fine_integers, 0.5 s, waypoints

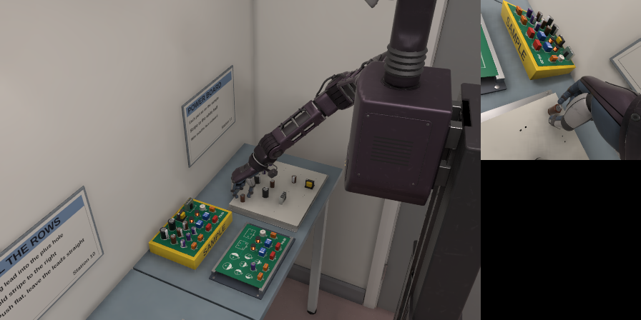R 456 -266 840, 0 0 -100, 93 38 -1, 15, tips 13 20 105, 12 59 106, 6 36 62, -8 33 55, -18 32 50. Base. Camera 63 790 1792, 29 -76 -59, -94 -33 -3
45568,-26587,83998,-17520,-26039,65,1527,1277,1979,10456,1226,5885,10553,560,3647,6179,-825,3326,5544,-1752,3248,5013,0,0,0

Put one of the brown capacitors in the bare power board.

45625,-26454,83951,-17510,-26047,69,305,1286,2764,10458,1312,4810,10564,556,3657,6201,-827,3326,5543,-1818,3252,4947,3,3,0
